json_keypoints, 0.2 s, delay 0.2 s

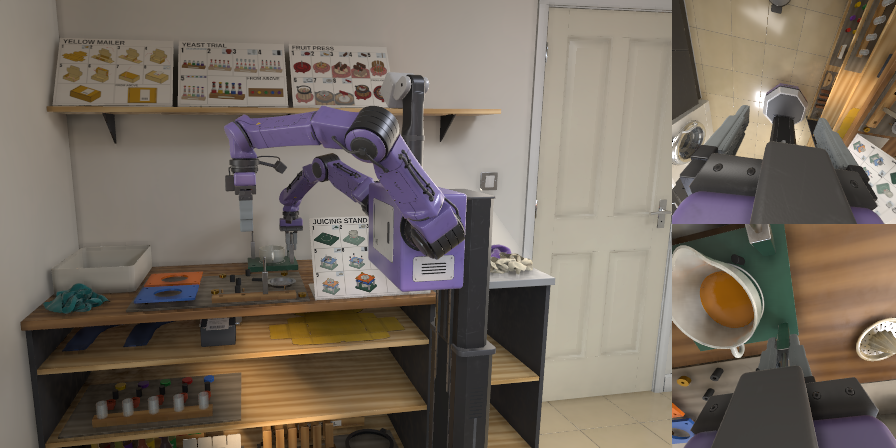R 309 -769 948, 0 0 -100, -100 0 0, 18. L 499 97 1207, 0 0 -100, 0 -100 0, 94. Base. Camera 508 1319 1417, -18 -97 -17, -98 18 0
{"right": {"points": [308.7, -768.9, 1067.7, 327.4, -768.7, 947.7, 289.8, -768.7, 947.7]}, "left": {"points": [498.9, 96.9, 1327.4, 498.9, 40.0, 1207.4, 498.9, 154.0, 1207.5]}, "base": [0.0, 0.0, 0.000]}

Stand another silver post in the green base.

{"right": {"points": [308.4, -768.0, 1059.4, 318.5, -768.0, 939.4, 298.5, -767.9, 939.4]}, "left": {"points": [498.6, 97.5, 1327.5, 498.7, 40.5, 1207.5, 498.7, 154.5, 1207.5]}, "base": [-0.1, 0.0, 0.000]}
